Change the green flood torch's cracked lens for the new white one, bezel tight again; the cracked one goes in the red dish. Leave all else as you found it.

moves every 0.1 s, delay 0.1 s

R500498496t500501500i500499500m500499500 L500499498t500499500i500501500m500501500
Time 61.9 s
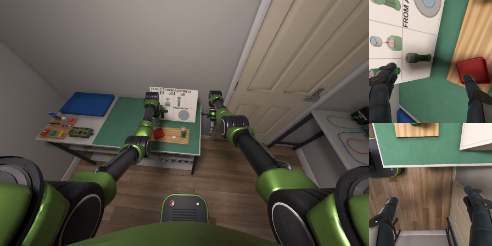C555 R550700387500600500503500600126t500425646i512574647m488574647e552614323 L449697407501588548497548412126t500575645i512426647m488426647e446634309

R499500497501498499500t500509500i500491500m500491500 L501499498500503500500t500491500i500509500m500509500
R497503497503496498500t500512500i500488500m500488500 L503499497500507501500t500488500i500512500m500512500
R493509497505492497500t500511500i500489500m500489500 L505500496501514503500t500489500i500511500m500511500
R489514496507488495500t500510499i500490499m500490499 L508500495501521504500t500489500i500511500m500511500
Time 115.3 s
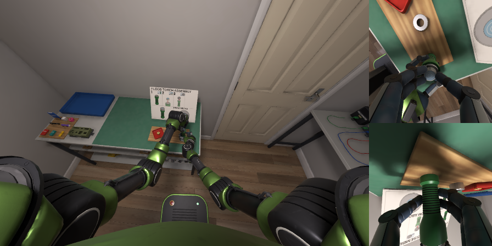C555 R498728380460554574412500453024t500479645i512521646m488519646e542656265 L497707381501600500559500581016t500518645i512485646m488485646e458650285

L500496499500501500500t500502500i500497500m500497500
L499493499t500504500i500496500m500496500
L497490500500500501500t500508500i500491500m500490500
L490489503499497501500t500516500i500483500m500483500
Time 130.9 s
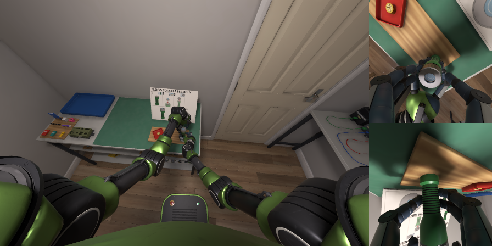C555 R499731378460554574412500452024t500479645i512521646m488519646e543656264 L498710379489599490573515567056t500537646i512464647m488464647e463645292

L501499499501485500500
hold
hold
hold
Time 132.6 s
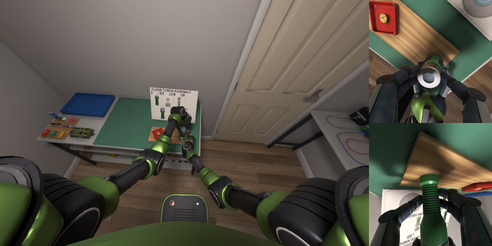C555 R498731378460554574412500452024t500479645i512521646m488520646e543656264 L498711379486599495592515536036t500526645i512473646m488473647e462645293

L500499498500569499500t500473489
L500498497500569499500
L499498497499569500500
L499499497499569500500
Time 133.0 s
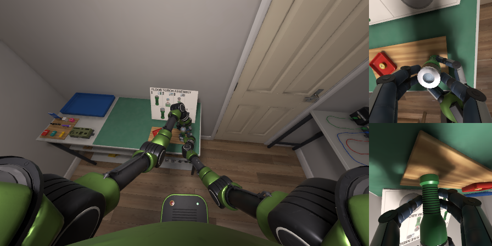C555 R498731378460554574412500452024t500479645i512521646m488520646e543656264 L498711378487599507589514458036t500526644i512473646m488473646e464640299

L499498497499569500500
L498498497499569500500
L498498498499569501500
L498498498500569501500
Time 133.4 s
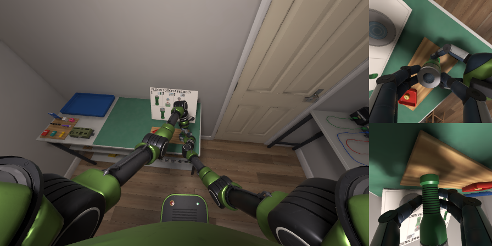C555 R498731378460554574412500452024t500479645i512521646m488520646e543656264 L498711378497599514530515406036t500526644i512473646m488473646e467632307

L498498498500569501500
L498499499500569501500
L498498500500569501500
Ri500478491m500479491 L498498500500569501500
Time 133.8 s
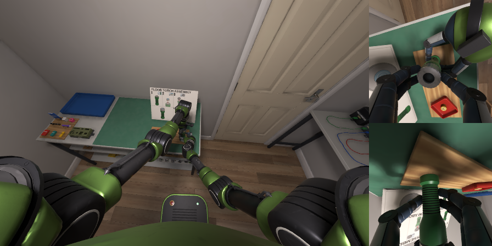C555 R499731378460554574412500452024t500479645i512521646m488519646e543656264 L498711378508599512452515414036t500526644i512473646m488473646e471628309

L498499500501569501500
L499499501501569501500
L499498501502569501500
L499499501502569501500
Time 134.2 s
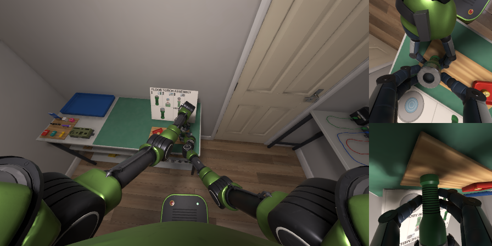C555 R499731378460554574412500452024t500479645i512521646m488519646e543656263 L498711378515599502404515476036t500526644i512473646m488473646e473632305

L499499501502569501500
L500498501502570501500
L501498501502570500500
L501499501501569500500
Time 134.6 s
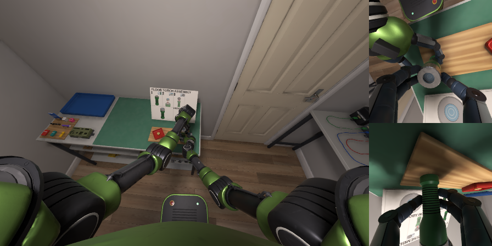C555 R499731378460554574412500452024t500479645i512521646m488519646e543656263 L498711379512599491417515554036t500526644i512473646m488473646e470639297

L501499501501569500500
L501499500501569500500
L501499500502565499500
L501498500502546499500
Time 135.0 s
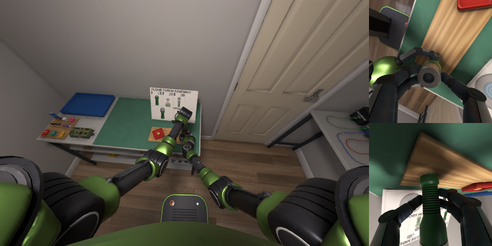C555 R499731378460554574412500452024t500479645i512521646m488519646e543656263 L498711379502599485483515597036t500526644i512473646m488473646e467644291

hold
L500498500
L500499500500502499500
hold
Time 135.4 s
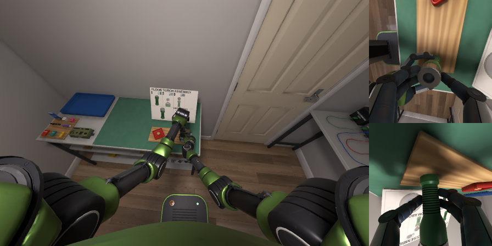C555 R499731378460554574412500452024t500479645i512521646m488519646e543656264 L498711379498599486512514598036t500526644i512473646m488473646e465646289

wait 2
L500498499t500486496i500513497m500512497
L500497499500499500500t500500501i500501500m500501500
L500497499500496500500t500501500i500499500m500499500
L500498499500490500500t500502500i500497500m500497500
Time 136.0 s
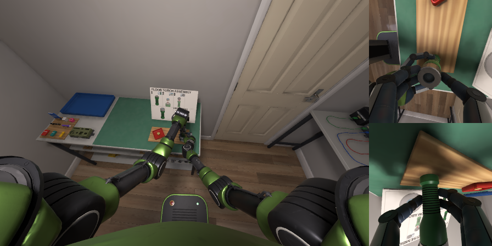C555 R499731378460554574412500452024t500479645i512521646m488519646e543656264 L498711379498599486513514598037t500527645i512473647m488473647e464646289

L499499498500472500500t500503499i500496500m500496500
L498499498500453500500t500507500i500492500m500493500
L498499498500439500500t500507500
L499499499500433501500i500495500
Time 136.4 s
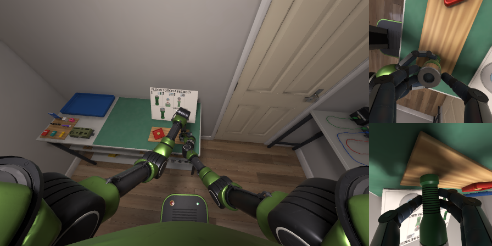C555 R499731378460554574412500452024t500479645i512521646m488519646e543656264 L498711379503599486485515598046t500531645i512468647m488468647e466645290

L499499499500431501500
L499499499500431501500t500502501
L499499498500431501500
L499499497500431501500
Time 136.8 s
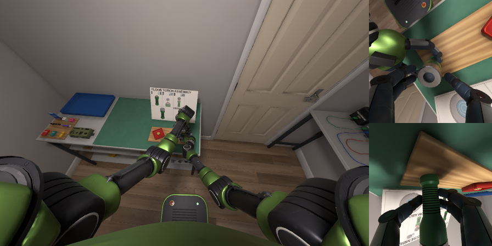C555 R499731378460554574412500452024t500479645i512521646m488519646e543656264 L498711379512599492419515557055t500536645i512464647m488464647e469641295

L499498497500431501500
L499498497500431501500
L500498498499432501500
L500499498499432500500
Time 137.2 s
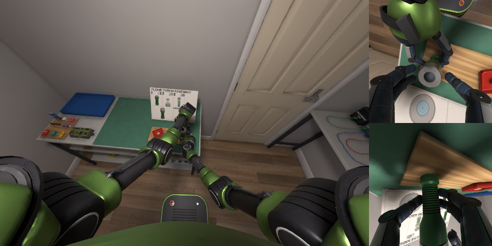C555 R499731378460554574412500452024t500479645i512521646m488519646e543656264 L498711378514599504403515480056t500537646i512464647m488464647e472634303

L500498498499431500500
L500499497499431500500
L500498497499431500500
L500498498500431500500
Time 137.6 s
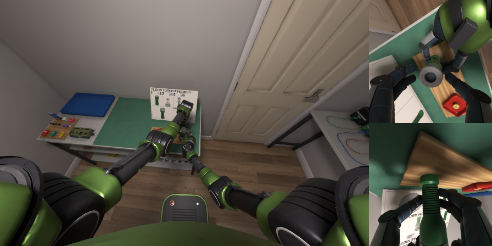C555 R498731378460554574412500452024t500479645i512521646m488519646e543656263 L498711378507599513449515415056t500537646i512464647m488464647e472628309

L500499498500431500500
L501499498500432499500
L501499499500432499500
L501499499500431499500
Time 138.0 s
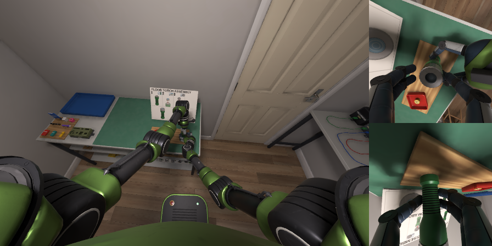C555 R499731378460554574412500452024t500479645i512521646m488519646e543656263 L498711378496599514527515405056t500537646i512464647m488464647e468631308

L501499499499431499500
L500499499500431499500
L500499500500431499500
L500499500500431499500
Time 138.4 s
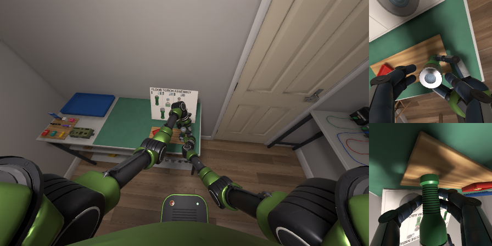C555 R499731378460554574412500452024t500479645i512521646m488519646e543656263 L498710379487599506588515454056t500537646i512464647m488464647e464638302

L500499500500431499500
L500499500501432500500
L500499500501432500500
L500499500501435500500
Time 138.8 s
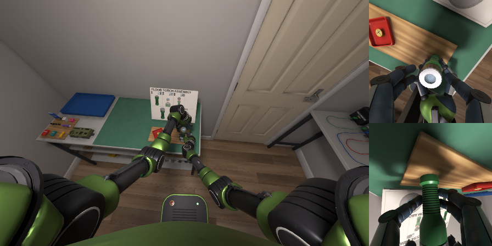C555 R499731378460554574412500452024t500479645i512521646m488519646e543656264 L498711379487599494593515533056t500537646i512464647m488464647e463644294

L501499500501454499500
L501499499501476500500
L501499499501492500500
hold
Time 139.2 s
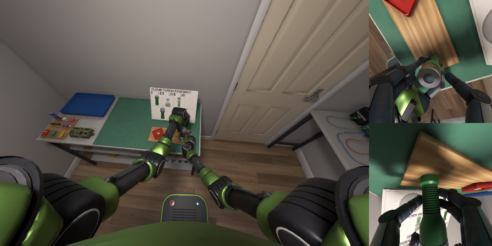C555 R499731378460554574412500452024t500479645i512521646m488519646e543656264 L498710379492599488559514580056t500537646i512464647m488464647e463646290

hold
hold
Lt500495500i500504500m500504500
L501499498500501500500i500505500m500505500
Lt500495500i500505500m500505500
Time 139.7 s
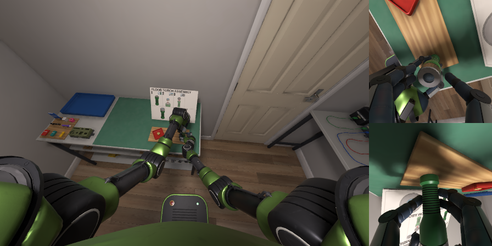C555 R499731378460554574412500452024t500479645i512521646m488519646e543656264 L499710379492599489557514581055t500537646i512464647m488464647e463646290

L501499498500501500500t500494500i500505500m500505500
L500500499500501500500t500494500i500505500m500506500
L500500499500502500500t500494500i500505500m500506500
L500500499500504500500t500494500i500506500m500506500
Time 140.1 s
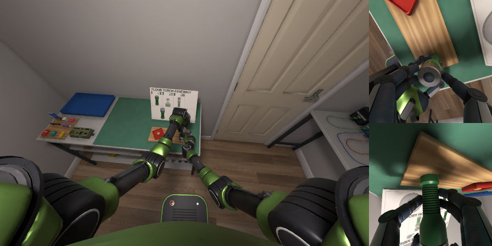C555 R499731378460554574412500452024t500479645i512521646m488519646e543656264 L499710379492599489558514580042t500530646i512470647m488470647e463646290

L500500499500509500500t500493498i500505499m500505499
L500500498500527500500t500483494i500513496m500513496
L500500498500547500500t500473488i500521493m500521493
L500500498500562500500t500471487i500523492m500523492
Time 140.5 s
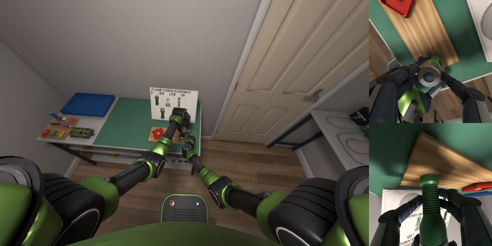C555 R499731378460554574412500452024t500479645i512521646m488519646e543656264 L499711379490599490567514572038t500527646i512472647m488472647e463646290

L500499498500567500500i500523492m500524492
L500499498500569499500i500524492
L500499498500569499500t500473489
L499498498500569499500
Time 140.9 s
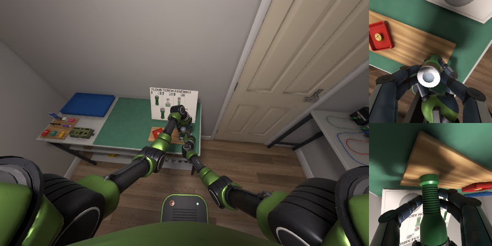C555 R498731378460554574412500452024t500479645i512521646m488520646e543656264 L499711379485599499599515507036t500526644i512472647m488473647e463642296

L499499497499569500500
L499499497499569500500
L499499497499569500500
L498499498499569500500
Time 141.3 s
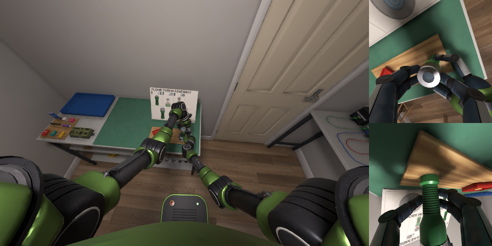C555 R499731378460554574412500452024t500479645i512521646m488519646e543656264 L499711378490599510572515433036t500526645i512472647m488473647e465636304

L498499498500569501500
L498498498500569501500
L498499498500569501500
R500499498 L498499499500569501500
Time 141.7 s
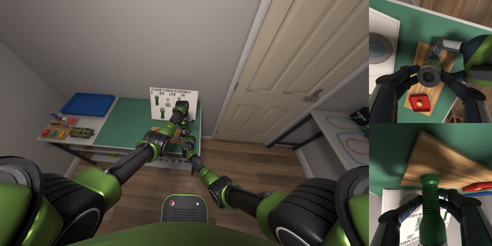C555 R499731378460554574412500453024t500479645i512521645m488519646e543656264 L498711378501599515500515401036t500526645i512472647m488473647e469629309

L498499500500569501500
L499499500500569501500
L498499500501569501500
L499499500501569501500
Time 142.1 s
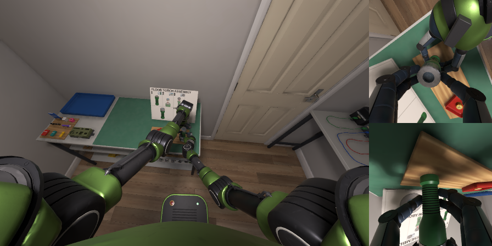C555 R499731378460554574412500452024t500479645i512521645m488519646e543656264 L498711378512599509428515432036t500526645i512472647m488473647e472629308

L499499501501569501500
L500499501502569501500
L500499501502570501500
L500499501502570500500
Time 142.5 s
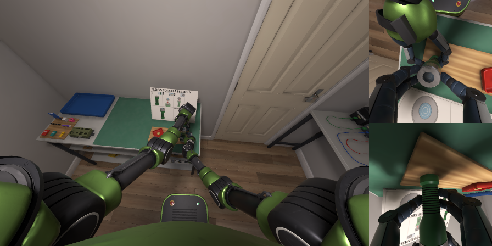C555 R499731378460554574412500452024t500479645i512521645m488519646e543656263 L498711379515599498401515505036t500526645i512472647m488473647e472635301

L500499501501569500500
L501499501501569500500
L501499500502569500500
L501499500502569499500
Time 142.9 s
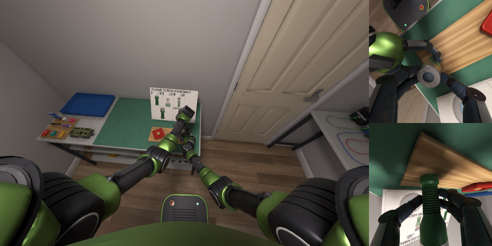C555 R499731378460554574412500452024t500479645i512521645m488519646e543656263 L498711379509599488437515576036t500526645i512472647m488473647e469642294

L501499500501565499500
L501499500501546499500
L500499500501525499500
hold
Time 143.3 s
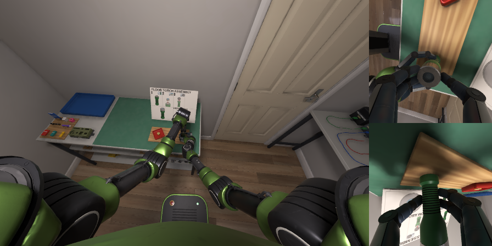C555 R499731378460554574412500452024t500479645i512521645m488519646e543656264 L498711379499599485505515599036t500526645i512472647m488473647e465646290

hold
hold
hold
L500498499500499500500t500486496i500513497m500512497
L500498499500498500500t500500499i500501500m500501500
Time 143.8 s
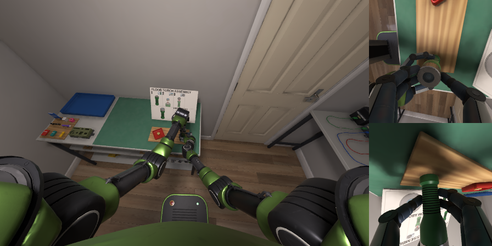C555 R499731378460554574412500452024t500479645i512521645m488519646e543656264 L498711379498599486513514598036t500526645i512472647m488473647e464646289

L500498499500496500500t500501500i500499500m500499500
L499498499500491500500t500502500i500497500m500497500
L499498499500475500500t500502500i500496500m500496500
L499498498500457500500t500507500i500492500m500492500
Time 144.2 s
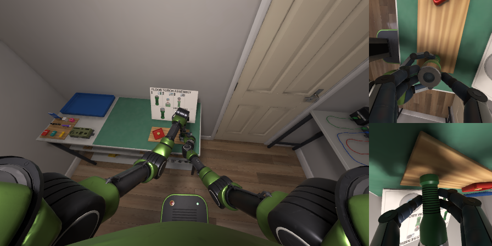C555 R499731378460554574412500452024t500479645i512521645m488519646e543656264 L498711379499599486508514599041t500529645i512470647m488471647e465646289

L499499498500444500500t500508501i500494500
L499499499500439501500i500496500m500496500
L498500499500438501500
L499499499501438501500t500501500
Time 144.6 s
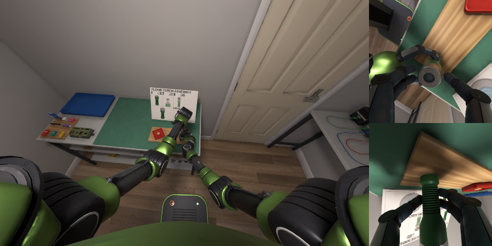C555 R499731378460554574412500452024t500479645i512521645m488519646e543656264 L498711379507599487454515587055t500536645i512464647m488464647e467644292

L499499498500438501500
L499498498500438501500
L499498498500438501500
L499499497500438501500
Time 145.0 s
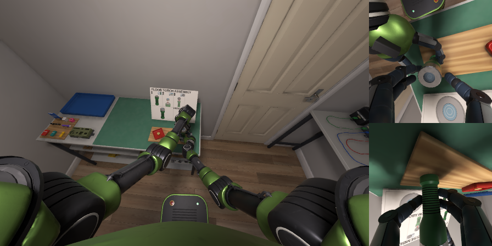C555 R499731378460554574412500452024t500479645i512521645m488519646e543656264 L498711379514599495407515533056t500537646i512464647m488464647e471639298

L499499497500438500500
L499499497499441500500
L499498498499458500500
hold
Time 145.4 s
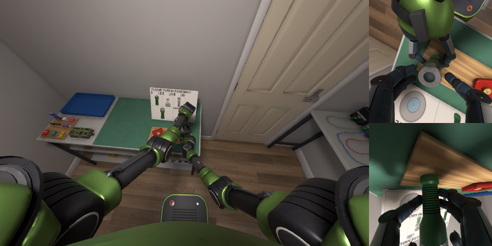C555 R499731378460554574412500452024t500479645i512521645m488519646e543656263 L498711378513599506409515462056t500537646i512464647m488464647e473633304

hold
L500499499500498500500
hold
L500499499500500500500
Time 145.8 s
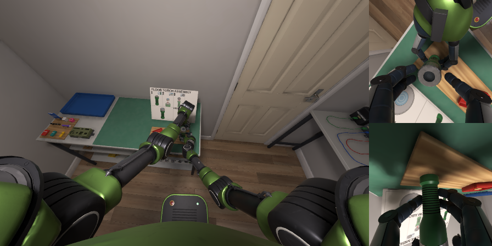C555 R499731378460554574412500452024t500479645i512521645m488519646e543656263 L498711378512599508418514445056t500537646i512464647m488464647e473630306

hold
hold
Rt500526489i500479493 L500499497t500495500i500505500m500505500
L500499496
L500499496500501500500t500495500i500505500m500505500
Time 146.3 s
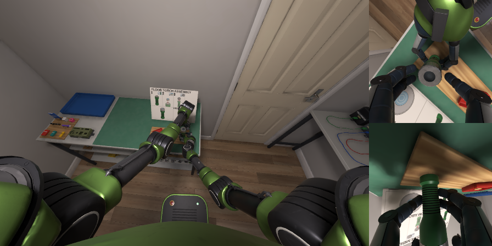C555 R499731378460554574412500452024t500479645i512521646m488519646e543656263 L498711378512599508418514445055t500536646i512465647m488465647e473630307

Lt500495500i500505500m500505500
L500499498500501500500t500495500i500506500m500506500
L500499499500502500500t500495500m500506500
L499501499500504500500t500495500i500506500m500506500
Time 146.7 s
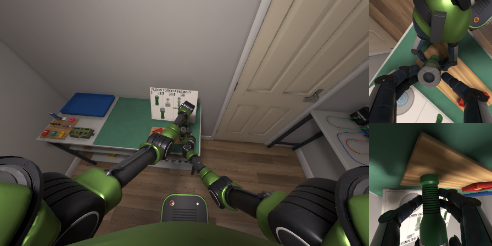C555 R499731378460554574412500452024t500479645i512521646m488519646e543656264 L498711378512599507417514446042t500530646i512471647m488471647e473631306

L499502499500510500500t500495499i500504499m500505499
L499502500501528500500t500484494i500512496m500512496
L499501500501547500500t500474489i500520493m500520493
L499501501500562500500t500472488i500522492m500523492
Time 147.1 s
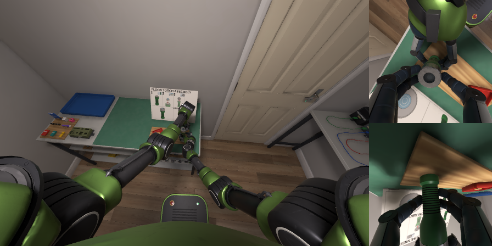C555 R499731378460554574412500452024t500479645i512521646m488519646e543656264 L498711378513599506411514457038t500528645i512473647m488473647e473632305

L499500501500566500500i500522492
L499500501501557501500i500523492m500523492
L499500500501545501500
L500500500501534500500
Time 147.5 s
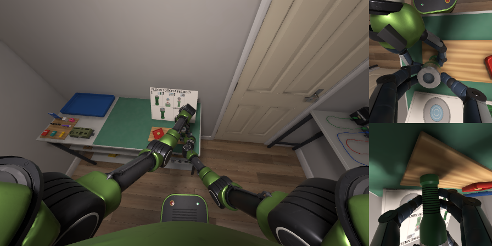C555 R499731378460554574412500452024t500479645i512521646m488519646e543656264 L498711379514599496405514526036t500526644i512474646m488473646e471638299

L500500499501528500500
L500500499501523500500
L500500499501520500500
L500500499500517500500
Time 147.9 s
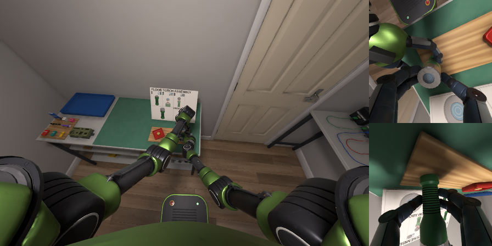C555 R499731378460554574412500452024t500479645i512521646m488519646e543656264 L498712379511599492420514559036t500526644i512474646m488473646e470641295

L500500499500516499500
L500500499500515500500
L500500499500514500500
Rt500525489i500478491 L500500499500514500500
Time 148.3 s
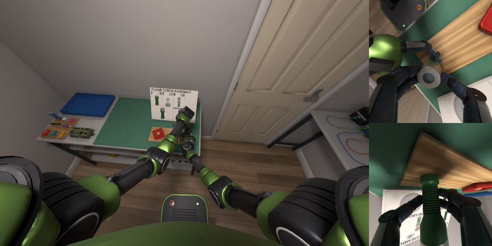C555 R499731378460554574412500453024t500479645i512521646m488520646e543656264 L498712379509599490433514573036t500526644i512474646m488473646e469642293

L500500499500513499500
L500500499500511499500
L500500499500508500500
L500500499501506500500
